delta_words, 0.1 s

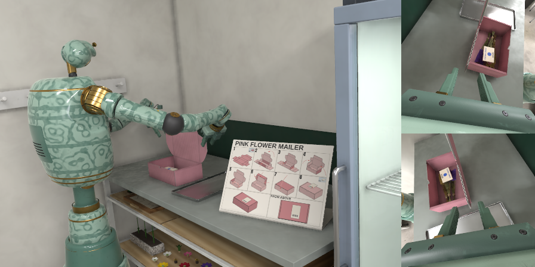R -4 437 1913, -36 75 55, 84 1 54, 42. L -256 437 2245, 44 76 -49, -74 0 -67, 42. Base. Camera 635, -2 20 98, 100 9 0

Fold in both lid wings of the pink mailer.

R left 11 down 23 away 16 tipaway 0 close 22 L right 13 down 22 near 15 close 22 B500500500
